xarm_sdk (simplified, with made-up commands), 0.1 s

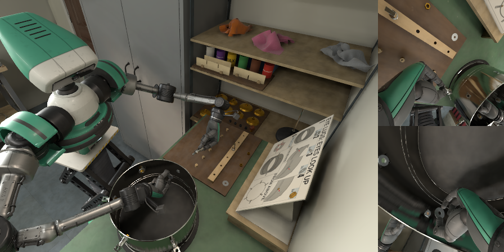R 439 -48 114, 18 98 -1, 1 -1 -100, 12, tips 17 28 107, 17 65 107, 6 44 67, -10 42 59, -22 40 54. L 521 123 131, -46 -87 -20, -34 -4 94, 0, tips 15 -39 124, 16 -53 126, 6 -44 63, -10 -42 56, -22 -42 51. Base. Camera 671 -479 833, -24 69 -68, 94 33 0
right.set_servo_cartesian([438.5, -48.4, 113.8, -90.8, -0.6, -10.3])
right.set_gripper_position(106)
right.move_thumb(16.7, 27.8, 106.5)
right.move_index(17.5, 65.2, 107.3)
right.move_middle(6.2, 44.3, 66.7)
right.move_ring(-9.7, 41.7, 59.2)
right.move_little(-21.8, 40.4, 53.6)
left.set_servo_cartesian([521.0, 123.1, 130.6, 102.0, -16.4, -31.2])
left.set_gripper_position(0)
left.move_thumb(15.0, -38.5, 124.3)
left.move_index(16.3, -53.0, 125.7)
left.move_middle(6.3, -44.4, 63.2)
left.move_ring(-9.7, -42.0, 56.1)
left.move_little(-22.0, -42.2, 50.6)
base.move(0.0, 0.0, 0.0)

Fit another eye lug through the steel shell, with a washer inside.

right.set_servo_cartesian([438.4, -48.3, 113.8, -90.8, -0.6, -10.3])
right.set_gripper_position(78)
right.move_thumb(16.3, 28.9, 105.6)
right.move_index(17.8, 62.1, 105.9)
right.move_middle(6.2, 44.2, 66.1)
right.move_ring(-9.8, 41.7, 59.3)
right.move_little(-21.1, 40.7, 52.8)
left.set_servo_cartesian([501.3, 108.9, 130.2, 94.8, -7.9, -20.1])
left.move_thumb(18.3, -53.2, 119.3)
left.move_index(18.1, -39.6, 120.6)
left.move_ring(-9.8, -42.1, 56.0)
left.move_little(-21.7, -42.2, 50.5)
base.move(-0.1, 0.1, 0.0)
